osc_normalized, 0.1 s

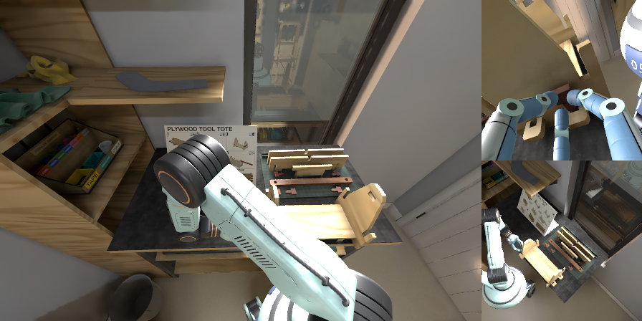R 258 21 79, -26 -94 -22, -44 32 -84, 16, tips 0 -14 147, 14 8 147, -15 9 147. Base. Camera 46 180 696, 65 -25 -72, -37 -93 0

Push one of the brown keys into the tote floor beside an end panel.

[-0.003, 0.002, 0.014, 0.091, 0.068, 0.021, 0.95, 0.000, 0.012, -0.006, -0.015, -0.005, -0.006, 0.010, -0.005, -0.006, 0.000, 0.000, 0.000]
